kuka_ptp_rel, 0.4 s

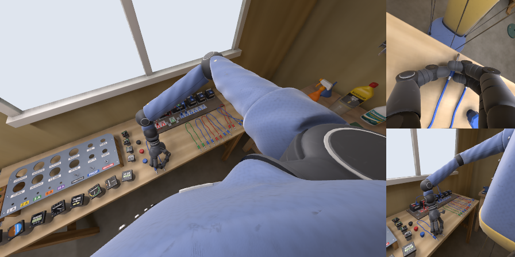R joints 77 15 -116 103 -64 10 57, 444 45 9, -49 3 -87, -42 87 27, 0, tips 0 -12 159, 15 2 157, -15 15 161. Torso joints 909. Base. Head -24 57. Camera 122 -31 861, 50 -22 -84, -40 -92 0

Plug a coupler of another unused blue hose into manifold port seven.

PTP_REL {A1 0.10, A2 0.73, A3 -0.12, A4 0.32, A5 -0.07, A6 -0.06, A7 -0.45}
SET_thumb({thumb_x 0.0, thumb_y 1.1, thumb_z -0.9})
SET_middle({middle_x 0.0, middle_y -1.6, middle_z -1.4})
